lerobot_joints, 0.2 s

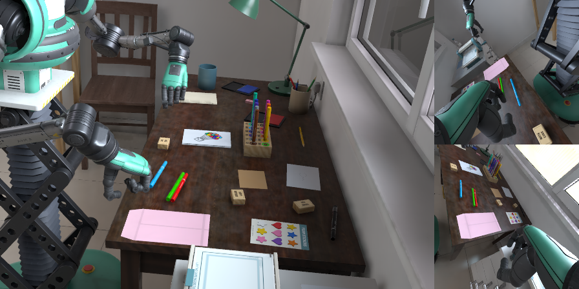R joints -22 43 34 116 76 -80 -43, 348 -401 200, 0 0 -100, 76 65 0, 14, tips 18 26 107, 17 67 108, 7 44 74, -10 40 66, -21 39 60. L joints 16 44 -21 117 76 -90 -49, 347 165 183, -7 9 -99, -1 100 9, 14, tips 17 -26 106, 17 -67 108, 6 -43 74, -10 -40 66, -22 -39 59. Torso joints 338. Base. Camera 543 -1279 780, -2 90 -44, 100 6 8
{"right_j1.pos": -21.6, "right_j2.pos": 42.9, "right_j3.pos": 33.9, "right_j4.pos": 115.8, "right_j5.pos": 76.4, "right_j6.pos": -80.3, "right_j7.pos": -42.7, "right_grip.pos": 15, "right_thumb_x.pos": 17.8, "right_thumb_y.pos": 26.2, "right_thumb_z.pos": 106.7, "right_index_x.pos": 17.5, "right_index_y.pos": 67.5, "right_index_z.pos": 108.0, "right_middle_x.pos": 6.7, "right_middle_y.pos": 43.9, "right_middle_z.pos": 74.4, "right_ring_x.pos": -9.7, "right_ring_y.pos": 40.3, "right_ring_z.pos": 65.8, "right_little_x.pos": -21.0, "right_little_y.pos": 39.1, "right_little_z.pos": 59.8, "left_j1.pos": 16.2, "left_j2.pos": 44.1, "left_j3.pos": -21.2, "left_j4.pos": 117.2, "left_j5.pos": 75.9, "left_j6.pos": -90.2, "left_j7.pos": -48.8, "left_grip.pos": 15, "left_thumb_x.pos": 17.4, "left_thumb_y.pos": -26.4, "left_thumb_z.pos": 106.4, "left_index_x.pos": 17.2, "left_index_y.pos": -67.4, "left_index_z.pos": 108.0, "left_middle_x.pos": 6.0, "left_middle_y.pos": -43.5, "left_middle_z.pos": 74.3, "left_ring_x.pos": -9.6, "left_ring_y.pos": -40.3, "left_ring_z.pos": 65.9, "left_little_x.pos": -21.5, "left_little_y.pos": -38.8, "left_little_z.pos": 59.2, "t1.pos": 337.5, "forward.pos": 0.0, "left.pos": 0.0, "turn_left.pos": 0.0}

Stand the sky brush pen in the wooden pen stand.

{"right_j1.pos": -21.6, "right_j2.pos": 42.9, "right_j3.pos": 33.9, "right_j4.pos": 115.8, "right_j5.pos": 76.4, "right_j6.pos": -80.3, "right_j7.pos": -42.7, "right_grip.pos": 15, "right_thumb_x.pos": 17.7, "right_thumb_y.pos": 26.6, "right_thumb_z.pos": 106.7, "right_index_x.pos": 17.5, "right_index_y.pos": 67.5, "right_index_z.pos": 108.0, "right_middle_x.pos": 6.7, "right_middle_y.pos": 43.9, "right_middle_z.pos": 74.5, "right_ring_x.pos": -9.7, "right_ring_y.pos": 40.3, "right_ring_z.pos": 65.8, "right_little_x.pos": -20.8, "right_little_y.pos": 39.1, "right_little_z.pos": 60.0, "left_j1.pos": 16.9, "left_j2.pos": 41.4, "left_j3.pos": -25.3, "left_j4.pos": 119.0, "left_j5.pos": 67.1, "left_j6.pos": -88.8, "left_j7.pos": -36.0, "left_grip.pos": 15, "left_thumb_x.pos": 17.4, "left_thumb_y.pos": -26.3, "left_thumb_z.pos": 106.4, "left_index_x.pos": 17.0, "left_index_y.pos": -67.0, "left_index_z.pos": 108.1, "left_middle_x.pos": 5.7, "left_middle_y.pos": -43.5, "left_middle_z.pos": 74.0, "left_ring_x.pos": -9.6, "left_ring_y.pos": -40.3, "left_ring_z.pos": 65.5, "left_little_x.pos": -21.4, "left_little_y.pos": -38.8, "left_little_z.pos": 59.2, "t1.pos": 337.5, "forward.pos": 0.0, "left.pos": 0.1, "turn_left.pos": 0.0}
